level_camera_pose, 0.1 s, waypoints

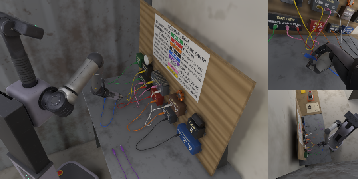R -112 1002 1098, 24 82 52, 93 -5 -35, 2, tips 15 27 90, 15 47 92, 5 37 55, -8 35 50. Base. Camera 1062, 0 65 76, 100 0 0
R472751525524582552593495465002t500500500i500500500m500500500r500500500 B500500500

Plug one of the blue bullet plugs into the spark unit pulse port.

R482743500537583542578497438001t501507497i502493496m500500498r500501498
